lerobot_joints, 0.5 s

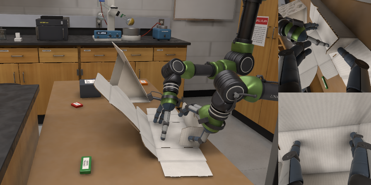R joints -19 -1 96 33 -71 103, 483 -34 17, 21 -3 -98, -5 -100 2, 126, tips 0 -76 146, 12 74 147, -12 75 146. L joints 3 -17 115 16 -91 -66, 417 100 84, 37 -76 -53, -24 48 -85, 69, tips 0 44 146, 12 -43 147, -12 -43 147. Torso joints 638. Base. Camera 692 947 464, -12 -95 -29, -99 11 3
{"right_j1.pos": -19.1, "right_j2.pos": -1.1, "right_j3.pos": 95.9, "right_j4.pos": 33.5, "right_j5.pos": -71.4, "right_j6.pos": 103.0, "right_grip.pos": 100, "right_thumb_x.pos": 0.0, "right_thumb_y.pos": -75.7, "right_thumb_z.pos": 145.7, "right_index_x.pos": 11.5, "right_index_y.pos": 73.7, "right_index_z.pos": 146.7, "right_middle_x.pos": -11.5, "right_middle_y.pos": 75.0, "right_middle_z.pos": 146.4, "left_j1.pos": 3.2, "left_j2.pos": -16.8, "left_j3.pos": 114.9, "left_j4.pos": 16.4, "left_j5.pos": -91.1, "left_j6.pos": -65.6, "left_grip.pos": 55, "left_thumb_x.pos": 0.0, "left_thumb_y.pos": 43.9, "left_thumb_z.pos": 145.6, "left_index_x.pos": 11.5, "left_index_y.pos": -42.7, "left_index_z.pos": 146.7, "left_middle_x.pos": -11.5, "left_middle_y.pos": -42.7, "left_middle_z.pos": 146.7, "t1.pos": 638.3, "forward.pos": 0.0, "left.pos": 0.0, "turn_left.pos": 0.0}

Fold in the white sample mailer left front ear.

{"right_j1.pos": -18.8, "right_j2.pos": -1.2, "right_j3.pos": 93.3, "right_j4.pos": 34.4, "right_j5.pos": -69.7, "right_j6.pos": 100.8, "right_grip.pos": 94, "right_thumb_x.pos": 0.0, "right_thumb_y.pos": -63.7, "right_thumb_z.pos": 149.7, "right_index_x.pos": 11.5, "right_index_y.pos": 73.6, "right_index_z.pos": 146.8, "right_middle_x.pos": -11.5, "right_middle_y.pos": 43.0, "right_middle_z.pos": 152.4, "left_j1.pos": 2.4, "left_j2.pos": -10.5, "left_j3.pos": 103.6, "left_j4.pos": 26.7, "left_j5.pos": -94.8, "left_j6.pos": -93.1, "left_grip.pos": 55, "left_thumb_x.pos": 0.0, "left_thumb_y.pos": 42.8, "left_thumb_z.pos": 144.7, "left_index_x.pos": 11.5, "left_index_y.pos": -42.9, "left_index_z.pos": 146.8, "left_middle_x.pos": -11.5, "left_middle_y.pos": -42.9, "left_middle_z.pos": 146.8, "t1.pos": 637.0, "forward.pos": 0.0, "left.pos": 0.1, "turn_left.pos": 0.0}
